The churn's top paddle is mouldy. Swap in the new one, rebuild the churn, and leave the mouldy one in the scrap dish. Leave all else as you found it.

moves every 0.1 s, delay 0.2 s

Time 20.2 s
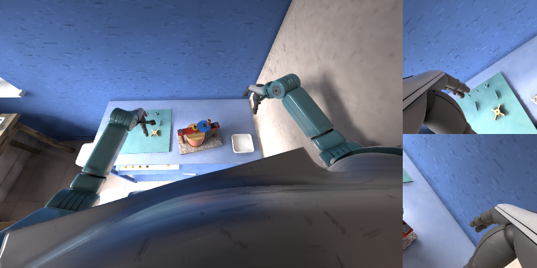C561 R557632367500600500473500596096t515488623i521606624m504606625e595591279 L426646344500600500527500404096t515512623i521394624m504394625e415599250

hold
R492494500 L501491501
R479485500 L501477502
R467475500 L501463503
R459470500 L502454503
R456467500 L502450504
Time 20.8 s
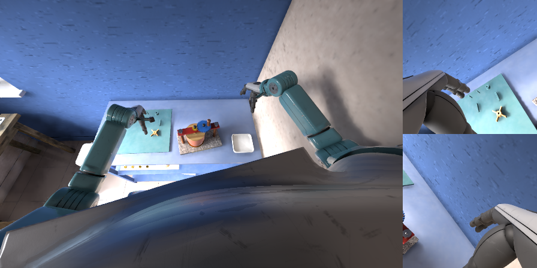C561 R551628367500600500473500596096t515488623i521606624m504606625e593591280 L427639345500600500527500404096t515512623i521394624m504394625e414598251

R456467500 L503449504
R456467500 L503449504
R456467500 L503449504
R456467500 L502449504
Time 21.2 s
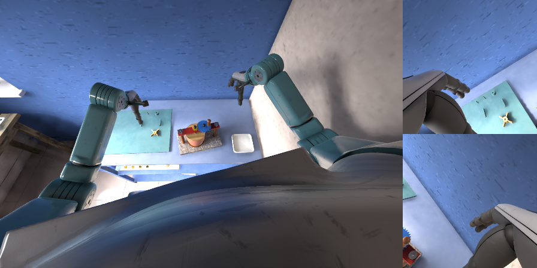C561 R533614367500600500473500596096t515488623i521606624m504606625e583592289 L428618346500600500527500404096t515512623i521394624m504394625e413595256

R455467500 L503449504e495479525
R455467500 L503452504e488474524
R456467500 L502456503e490474522
R458468499 L501469502
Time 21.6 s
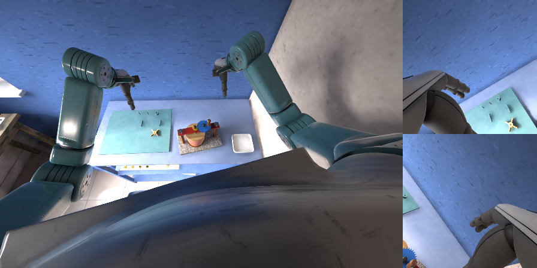C561 R513600367500600500473500596096t515488623i521606624m504606625e569589301 L429596348500600500527500404096t515512623i521394624m504394625e412587266

R461471499 L501486501
R472479500e479484514
R488491500e494491508
hold
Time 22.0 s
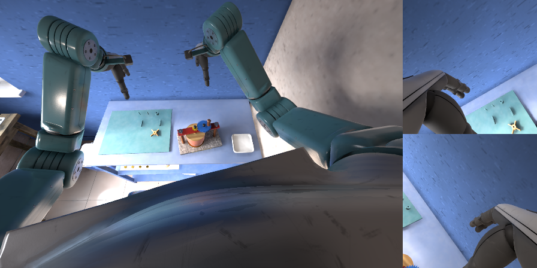C561 R496587367500600500473500596096t515488623i521606624m504606625e553583310 L430586349500600500527500404096t515512623i521394624m504394625e409580273

hold
hold
hold
hold
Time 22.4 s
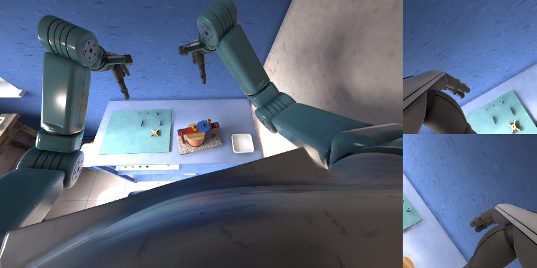C561 R495585367500600500473500596096t515488623i521606624m504606625e551580312 L430585349500600500527500404096t515512623i521394624m504394625e409580273

hold
R500500500
hold
hold
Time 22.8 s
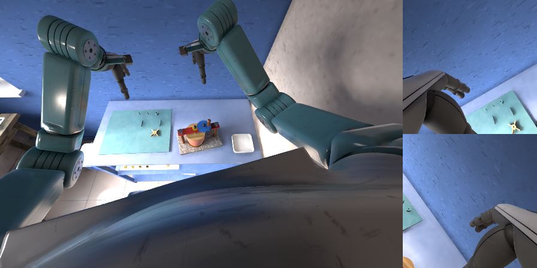C561 R495586367500600500473500596096t515488623i521606624m504606625e551580312 L430586349500600500527500404096t515512623i521394624m504394625e410580273

L499500500
B500503495
B499511483
B498521468
B498530454
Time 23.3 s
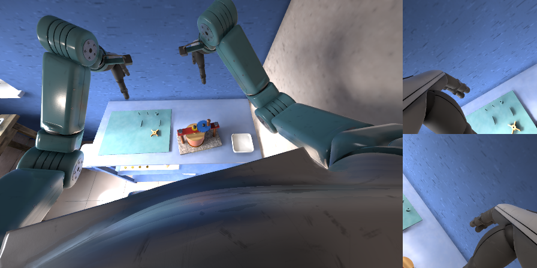C561 R495586367500600500473500596096t515488623i521606624m504606625e550580312 L429585349500600500527500404096t515512623i521394624m504394625e409580272

B498537442
B498542435
B498544432
B498543433
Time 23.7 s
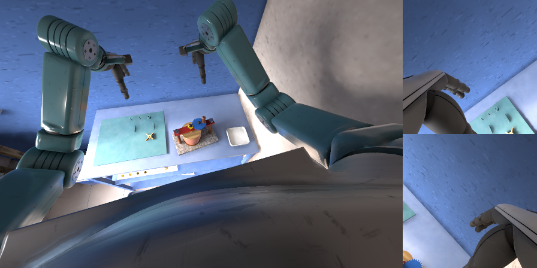C561 R495585367500600500473500596096t515488623i521606624m504606625e551580315 L429585349500600500527500404096t515512623i521394624m504394625e411580272

B498540438
B498534448
B498525461
B499515476
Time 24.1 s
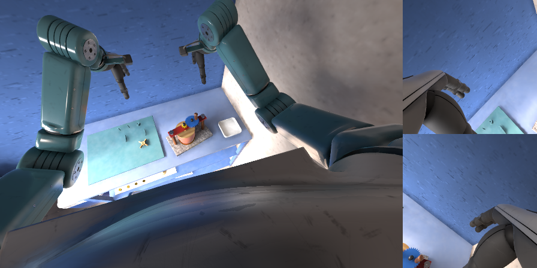C561 R495585367500600500473500596096t515488623i521606624m504606625e552580314 L430586349500600500527500404096t515512623i521394624m504394625e411580272

B500505490
hold
hold
hold
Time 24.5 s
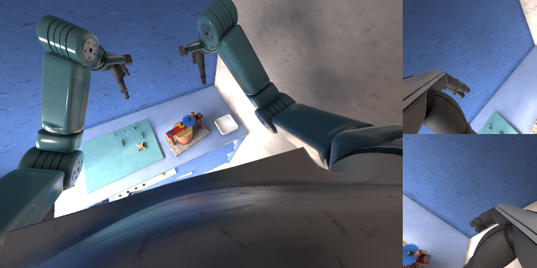C561 R495585367500600500473500596096t515488623i521606624m504606625e551580312 L430586349500600500527500404096t515512623i521394624m504394625e410580273

hold
hold
hold
hold
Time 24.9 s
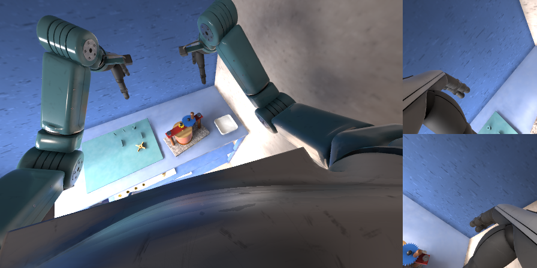C561 R495585367500600500473500596096t515488623i521606624m504606625e551580312 L429585349500600500527500404096t515512623i521394624m504394625e410580273

hold
hold
hold
hold
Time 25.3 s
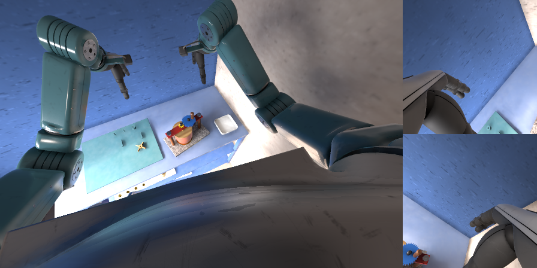C561 R495586367500600500473500596096t515488623i521606624m504606625e551580312 L429586349500600500527500404096t515512623i521394624m504394625e409580273

hold
hold
Re499502502 Le500502503
R500499500e498504503 Le500504504
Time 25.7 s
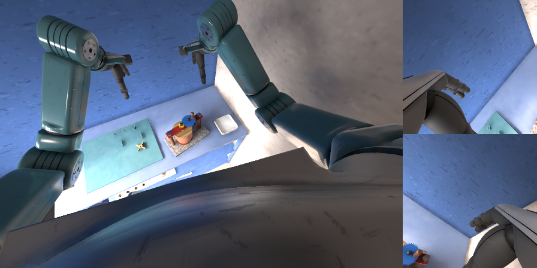C561 R495585367500600500473500596096t515488623i521606624m504606625e551580312 L429586349500600500527500404096t515512623i521394624m504394625e409580273

Re497504504 L500499500e500504504
Re497503504 Le500503505
Re498504504 Le500504505
Re497505504 Le500505505
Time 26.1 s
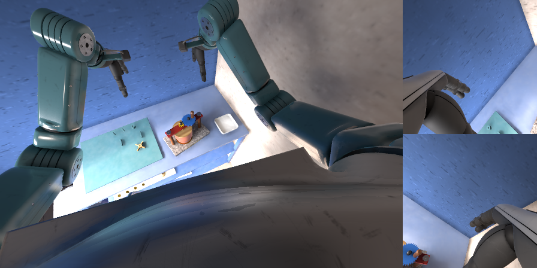C561 R495582367500600500473500596096t515488623i521606624m504606625e550578313 L429582349500600500527500404096t515512623i521394624m504394625e409578274

Re497505505 Le500506506
Re496506505 Le501506506
Re496506505 Le501506507
Re496506506 Le500506507
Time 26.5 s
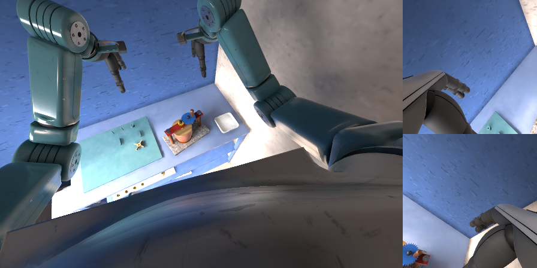C561 R495577367500600500473500596096t515488623i521606624m504606625e549576315 L430577349500600500527500404096t515512623i521394624m504394625e409575276

Re496507507 Le500507508
R500499500e495507507 L500499500e501507508
Re494507507 Le501507508
Re495506507 Le501506508
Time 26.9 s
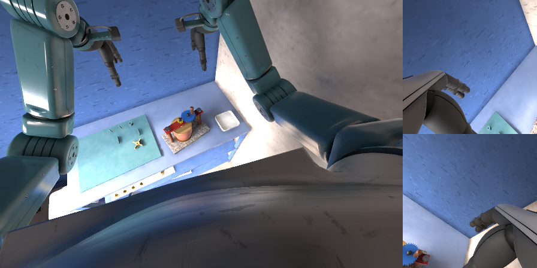C561 R495571367500600500473500596096t515488623i521606624m504606625e548572317 L430571349500600500527500404096t515512623i521394624m504394625e410571279

Re498505508 Le498505508
Re503501510 Le494502507
Re509497512 Le488498506
Re511495512 Le484495505
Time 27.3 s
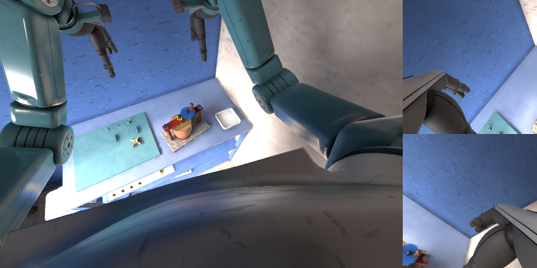C561 R495562366500600500473500596096t515488623i521606624m504606625e546566320 L430562349500600500527500404096t515512623i521394624m504394625e410566282

Re510495511 Le485495504
Re509495509 Le488496503
Re507496508 Le490496503
Re506497507 Le491497503
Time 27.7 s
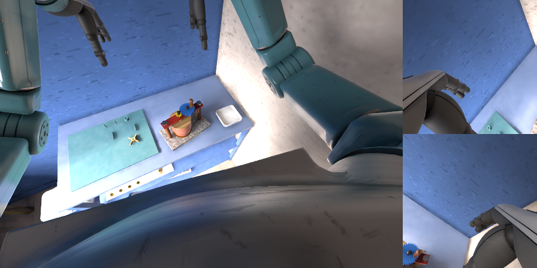C561 R495553366500600500473500596096t515488623i521606624m504606625e550556325 L430553348500600500527500404096t515512623i521394624m504394625e404556284

Re504498506 Le493498503
Re503499505 Le495498503
Re502499504 Le496499502
Re502499503 Le497500502
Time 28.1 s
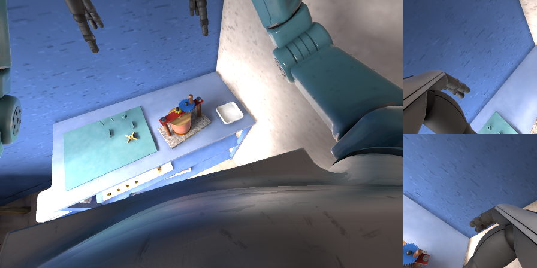C561 R495544366500600500473500596096t515488623i521606624m504606625e553545327 L430544348500600500527500404096t515512623i521394624m504394625e400545285

Re501500503 Le497500502
Re501501502 Le498500502
Re500500502 Le498500501
Re500500501 Le498500501
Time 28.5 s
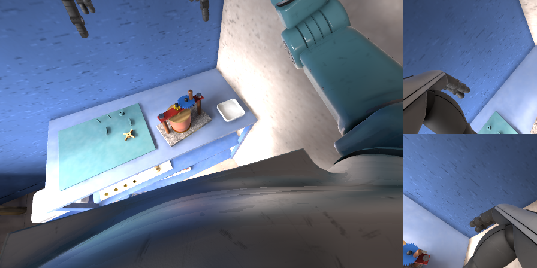C561 R495535365500600500473500596096t515488623i521606624m504606625e553536328 L430536348500600500527500404096t515512623i521394624m504394625e399536286

Re500501501 Le500501501
Re499501501 Le500502501
Re499500500 Le501502501
Re499501499 Le501501500
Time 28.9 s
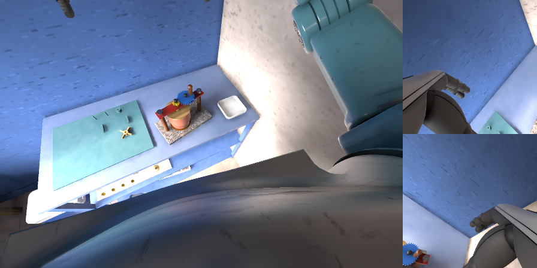C561 R495527365500600500473500596096t515488623i521606624m504606625e554528328 L430527347500600500527500404096t515512623i521394624m504394625e399528285

Re499502500 Le501501500
Re499502499 Le501502500
Re498501499 L500500500e502502500
Re498503499 Le503502500
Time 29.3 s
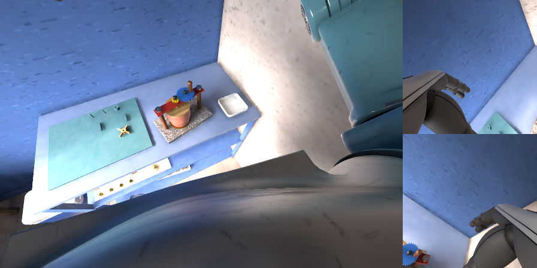C561 R495520364500600500473500596096t515488623i521606624m504606625e553522328 L430520346500600500527500404096t515512623i521394624m504394625e400522285

Re497502498 Le503502500
Re497503498 Le504503500
R500501500e497503498 Le504503500
Re497502498 Le504502500
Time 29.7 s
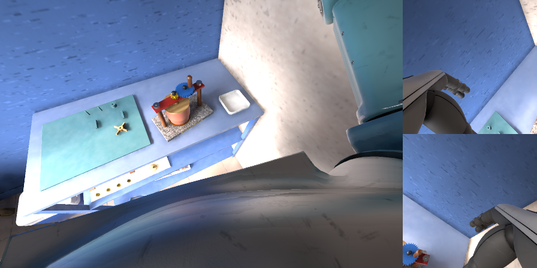C561 R496511363500600500473500596096t515488623i521606624m504606625e553513326 L431511345500600500527500404096t515512623i521394624m504394625e401513284

Re497502498 Le503502499
Re497502498 Le503502499
Re498502498 L500501500e503502499
Le503502500
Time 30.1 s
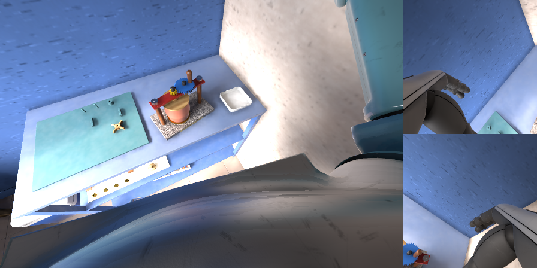C561 R496504361500600500473500596096t515488623i521606624m504606625e552507323 L431504343500600500527500404096t515512623i521394624m504394625e403507282

Re498502499 Le502502500
Re499501499 Le502501500
Re499501499 Le502502500
R500501500
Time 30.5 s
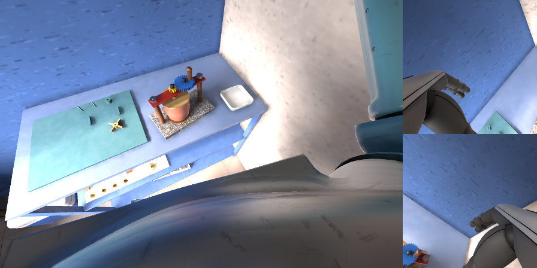C561 R497500360500600500473500596096t515488623i521606624m504606625e551504322 L431500343500600500527500404096t515512623i521394624m504394625e405504281

Re499501499 Le501501499
hold
hold
hold
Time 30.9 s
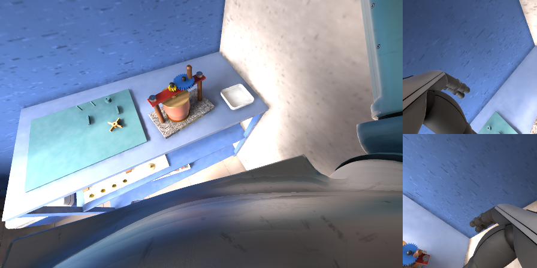C561 R497498360500600500473500596096t515488623i521606624m504606625e551501321 L431497342500600500527500404096t515512623i521394624m504394625e405501281

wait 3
Li501500500
Li502500500m501500500
Li502500500m502500500
hold
hold
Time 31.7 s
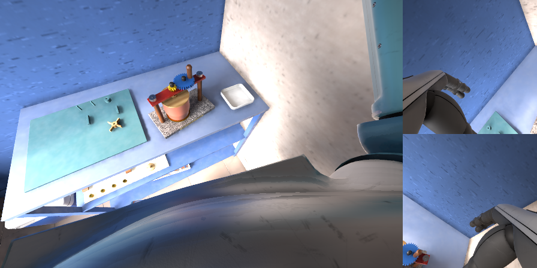C561 R497497360500600500473500596096t515488623i521606624m504606625e551501321 L431497342500600500527500404096t515512623i523395624m505394625e406501280

hold
hold
hold
hold
Ri501500500m501500500
Ri502500500
Ri502500500m502500500
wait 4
R500514504501498500500t500501500i500495501m500498500e510508504 L503517501501498500500t500499500i500505501m500502500e491508499
R500530508502497501500t500507501i500490501m500493500e522515506 L505534503502496501500t500493501i500510501m500507500e481516497
R500542512502496501500t500512501i501486501m500488500e530518506 L507547504502495501500t500488501i501514501m500512500e478518495
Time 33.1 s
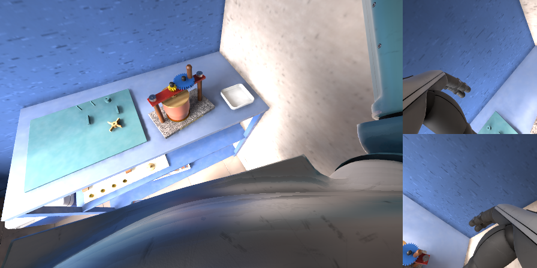C561 R497497360500600500473500596096t515488623i523606624m506606625e551501321 L431497342500600500527500404096t515512623i523394624m506394625e406502280

R500547514502495502500t500515501i501488500m500488500e530522506 L509552504503495501500t500485501i501512500m500512500e479514492
R500550514502494502500t500512500i500496500m500488500e525529506 L509556504503494501500t500488500i500504500m500512500e481509491
R500550513502494502500t500505500i500496500m500495500 L508556504503494501500t500495500i500504500m500505500e487511495
R500550514503494502500t500503500m500495500 L508555504502494501500i499500500m501500500e492519501
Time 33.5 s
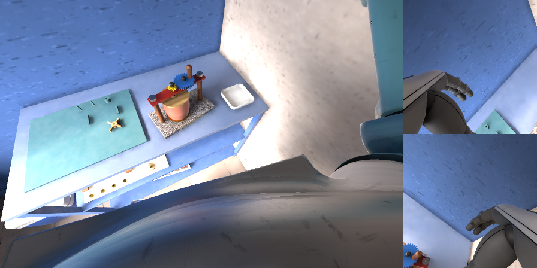C561 R496513364499600503468496595078t515500624i524591626m506595625e562509323 L434515343498600504533504406078t515500624i524409626m506405625e397508278

R500550514503495501500t500508500i500496500 L509556504502494501500t500492500i500504500m500502500e497525506
R500549514503495501500t500501500i500499500m500498500e513537501 L509555505503494501500t500498500i500501500e501526506
R500550514503494502500e512536500 L508556504503494502500t500493500i500503500m500504500e504526507
R500550514502494502500 L508555504503494502500t500503500i500500499m500501500e504527508
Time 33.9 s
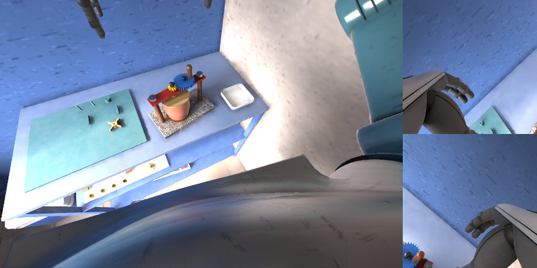C561 R496535371496600507460492591065t515508624i524587626m506588625e570523325 L438539345496600507542509410068t515493624i523412626m506410625e393515278

R500549514502495501500 L509555504503494501500i500499500e506528508
R500550514503495501500 L510556504503494501500i500499500e510528509
R500550514503494502500 L509555505503494502500e512528509
R501550514503494502500 L509555504503494502500e513528508
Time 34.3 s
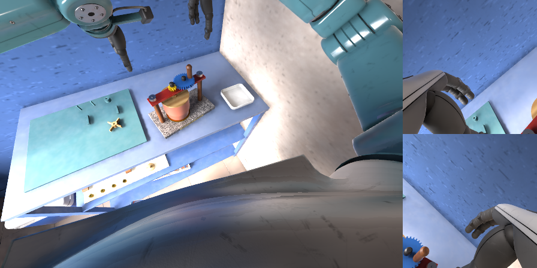C561 R496556377493599510453488587065t515507624i524586626m506587625e574537324 L441563347492599511549514414064t515492625i524413625m506413625e395527282

R501550514503495502500 L508553504503494501500
R500548513503495502500 L507544503503495501500
R500547512503495501500 L505534502502496501500
R499539511502496501500 L503519501
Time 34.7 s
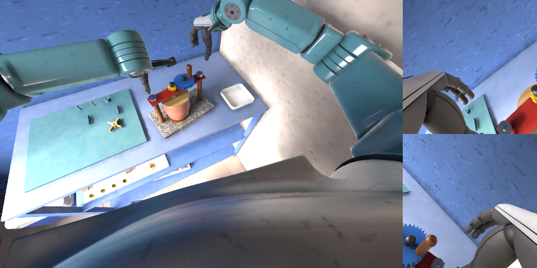C561 R496578383490599514446483582065t515507624i524586626m506587625e577548322 L445587349489598515557518420066t515493624i524413625m506413625e401539285

R499530509502497501500 L501507501
R500516505
R501506501
R500500500500500500500
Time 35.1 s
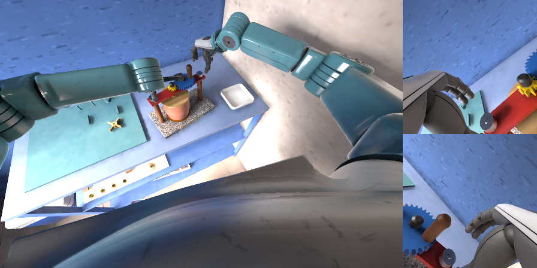C561 R496595388488598516441480578065t515507624i524586626m506587625e576556320 L446596350487598516559520422066t515493624i524413625m506413625e404545286

R500500500
hold
R500502500 L500501500
R497511498 L500511502501500500500
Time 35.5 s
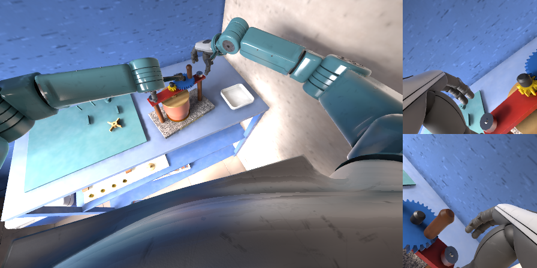C561 R496596388487598517441479578065t515507624i524586626m506587625e576557320 L446596350488598516559520422066t515493624i524413625m506413625e404545286

R494521497 L500522504
R495528498 L500529503e505512500
R498530500t500503500i500498500m500497500 L500530501t500497500i500503500m500503500
R500527500t500505500i500496500m500495500e497508497 L501525500t500495500i500505500m500505500
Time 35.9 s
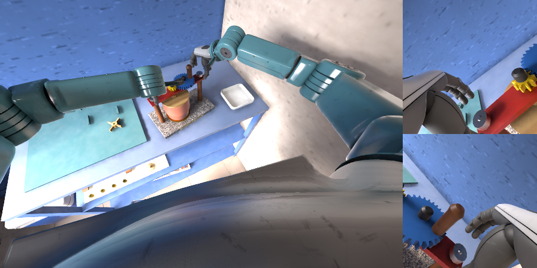C561 R494602387487598517441479578065t515507624i524586626m506587625e575559319 L446602351487598517559521422066t515493624i524413625m506413625e405548286

R500520499i500496500m500495500 L501519500i500505500m500505500
R500510500t500505500i500496500m500495500 L500511500t500495500i500505500m500505500
Rt500504500i500495500m500495500 Lt500496500i500505500m500505500
Rt500504500i500495500m500495500 Lt500496500i500505500m500505500
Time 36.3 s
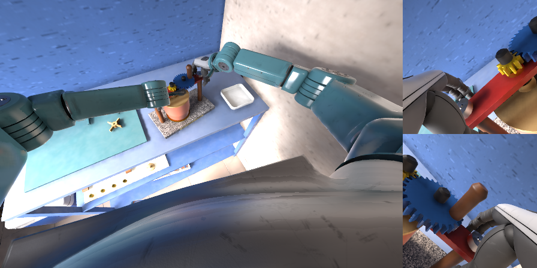C561 R494612387488598517441479578056t515511624i524583626m506582625e574563318 L446612351487598517559521422056t515489624i524418625m506418625e407552286

Rt500504500i500495500m500495500 Lt500496500i500505500m500505500
Rt500504500i500495500m500495500 Lt500496500i500505500m500505500
Rt500504500i500494500m500495500 Lt500496500i500505500m500505500
Rt500504500i500494500m500495500 Lt500496500i500505500m500505500
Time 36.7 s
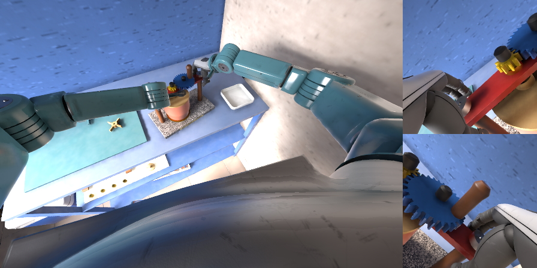C561 R494613387487598517441479578046t515516624i524577626m506576625e573564318 L447613351488598517559521422045t515484624i524424625m506424625e407553285

Rt500504500i500494500m500495500 Lt500496500i500505500m500505500
Rt500504500i500499500m500495500 Lt500496500i500505500m500505500
Rt500504500m500495500 Lt500495500i500499500m500505500
Rt500504500m500495500 Lt499495500i500499500m500505500
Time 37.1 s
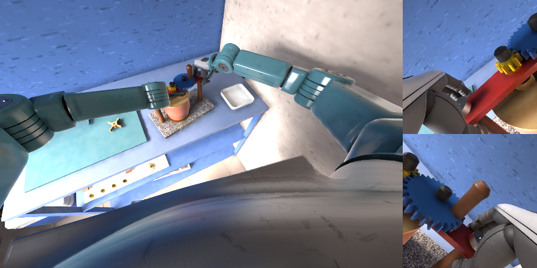C561 R494613387487598517441479578035t516520624i524571626m506570625e573564318 L446613351488598517559521422035t516480625i524430626m506430625e407553285

Rt500505500m501500500 Lt499495500m500505500
Rt500505500 Lt500495500m500500499
Rt499505500m500501499 Lt501492498i500505499m500505498
Rt499501499i500498499m500497499 Lt503475491i499514496m500513494
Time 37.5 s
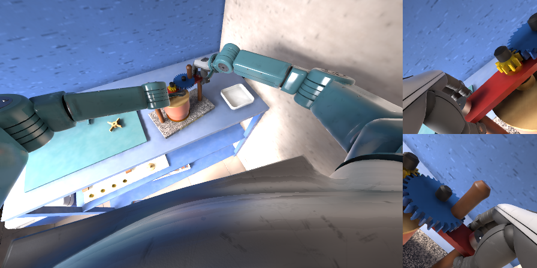C561 R494613387487598517441479578029t516526624i524572626m506568626e573564318 L446613351488598517559521422029t515475625i524429626m506434626e407553285

Rt501516495i499489497m499489496 Lt505461482i497522493m499521490
Rt504533487i498481495m499481493 Lt505458479i497523492m499522489
Rt505543478i497476492m499478489
Rt505541479m499481491 Lm498518491
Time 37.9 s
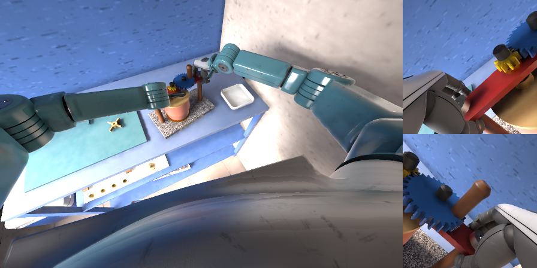C561 R494613387488598516441480578024t516529624i524570625m506565625e573564318 L447613351488598516559520422020t516470623i523432624m506438624e407553285

R500496501i497478492m499482491 L500495501
R500491501501500501500i497478493 L500491501
R500485500 L500485501
R499478500 L499478502502501501500
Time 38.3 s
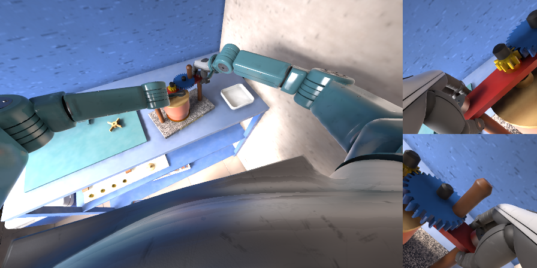C562 R495613387488598515441481578018t517532623i524568624m508562624e573564318 L447613351489598515560519422019t516469623i524433624m508439624e407553285

R498471499502502502500 L497471503503502501500
R495468499502504501500 L492470506503504501500
R492466498501506501500 L486467509502506501500
R488475501500507501500 L480475514501508500500e484485495
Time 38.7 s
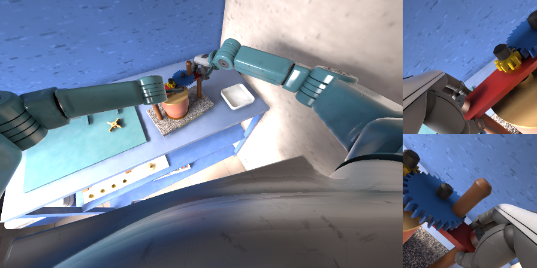C562 R494608387488598516443480580018t518532623i524568625m509562624e574562317 L445608351488598516558520421019t516470623i524433624m508439624e406551284

R485486503500507501500 L478485517502508500500e485489494
R487500501500508500500 L480500515502508501500e490498495
R492506498501507500500 L486505512502507500500e494502496
R497506497501504500500 L494506505501505500500e498504498
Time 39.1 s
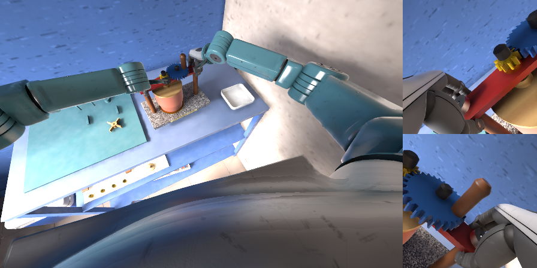C562 R489604389490598517451480585018t518532623i524568625m509562624e569561319 L437604359490598517549520415019t516470623i524433624m507439624e400547282

R500503497 L500503500e501503500
R501501496 L502501497e502503501
R501500496 L502500497e502502501
R500499497 L501499497502500500500e502501502
